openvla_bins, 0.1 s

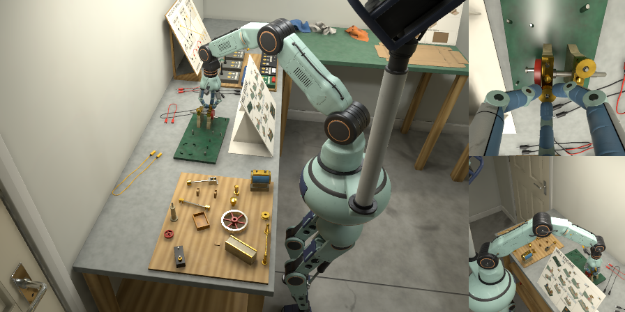R -106 -234 1636, -3 76 65, -78 -43 46, 18, tips 0 -16 146, 16 8 146, -15 8 146. Base. Camera 1853, 3 -76 -65

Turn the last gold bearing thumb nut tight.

128 128 128 126 159 154 6 128 128 128 128 128 128 128 128 128 128 128 128
